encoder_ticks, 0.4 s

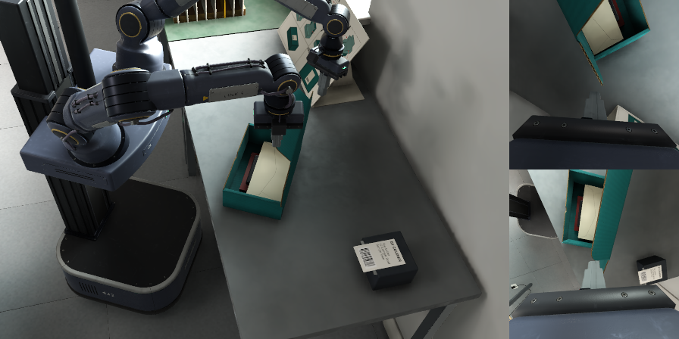R joints 7 40 38 73 -38 82 -72, 542 -124 1059, 1 8 -100, 96 27 3, 0. L joints -7 50 -14 62 -1 69 -124, 610 203 952, 0 -16 -99, -85 53 -8, 0. Torso joints 524. Base. Camera 675 -1004 2037, -13 62 -78, 97 26 4
2128,2508,2483,2878,1611,2983,1224,0,1970,2620,1891,2749,2042,2829,637,0,524,0,0,2048

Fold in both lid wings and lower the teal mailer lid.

2222,2583,2489,2781,1594,2974,970,0,1971,2619,1892,2751,2042,2826,636,0,524,0,0,2048
